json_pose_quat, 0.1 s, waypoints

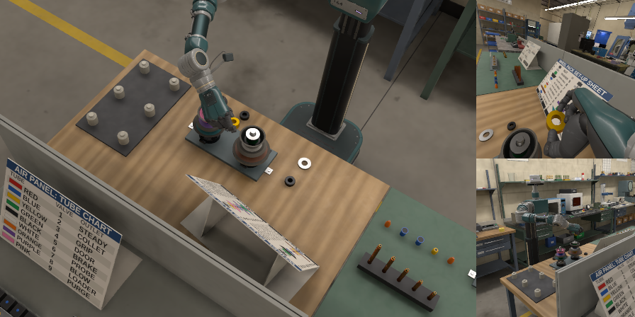R 672 -62 1104, -17 49 -86, 73 65 22, 21, tips 17 22 107, 17 71 108, 6 45 65, -10 42 58, -22 41 52. Base. Camera 1510 445 2506, -45 -26 -85, -55 83 4
{"arm": {"position": [0.672, -0.062, 1.104], "rotation": [0.179, -0.370, -0.890, -0.198], "gripper": 0.021, "thumb": [0.017, 0.022, 0.107], "index": [0.017, 0.071, 0.108], "middle": [0.006, 0.045, 0.065], "ring": [-0.010, 0.042, 0.058], "little": [-0.022, 0.041, 0.052]}, "base": [0.000, 0.000, 0.000]}

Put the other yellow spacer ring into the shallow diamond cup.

{"arm": {"position": [0.660, -0.091, 1.092], "rotation": [0.195, -0.343, -0.903, -0.172], "gripper": 0.006, "thumb": [0.017, 0.027, 0.105], "index": [0.017, 0.064, 0.106], "middle": [0.006, 0.045, 0.064], "ring": [-0.010, 0.043, 0.057], "little": [-0.021, 0.041, 0.052]}, "base": [0.001, 0.000, 0.000]}
